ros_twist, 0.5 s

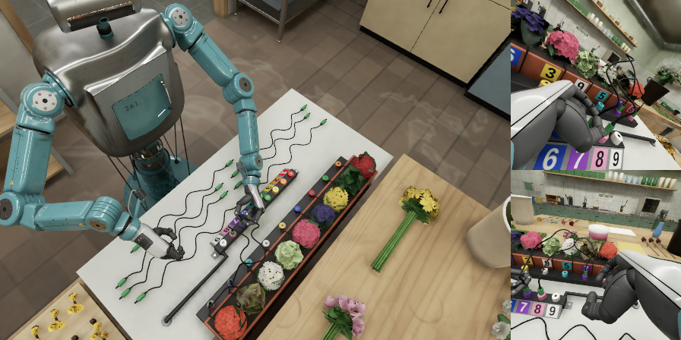R 564 -233 1029, 19 54 -82, 97 -25 6, 12, tips 18 28 106, 17 66 108, 6 44 74. L 625 -41 923, 9 -97 -23, -100 -9 0, 0, tips 18 -38 105, 19 -52 108, 6 -45 63. Base. Camera 875 -326 1945, -30 40 -87, 74 67 5

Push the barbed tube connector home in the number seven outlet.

right_twist: {linear: {x: -0.105, y: -0.052, z: -0.046}, angular: {x: -0.35, y: 0.07, z: 0.13}}
right_gripper: {position: 0.012}
right_thumb: {thumb_x: 0.000, thumb_y: 0.000, thumb_z: 0.000}
right_index: {index_x: 0.000, index_y: 0.000, index_z: 0.000}
right_middle: {middle_x: 0.000, middle_y: 0.000, middle_z: 0.000}
left_twist: {linear: {x: 0.002, y: 0.002, z: 0.000}, angular: {x: 0.00, y: 0.00, z: 0.00}}
left_gripper: {position: 0.011}
left_thumb: {thumb_x: -0.009, thumb_y: 0.069, thumb_z: 0.035}
left_index: {index_x: -0.014, index_y: -0.075, index_z: 0.037}
left_middle: {middle_x: 0.000, middle_y: 0.002, middle_z: 0.014}
cmd_vel: {linear: {x: 0.000, y: 0.000}, angular: {z: 0.000}}
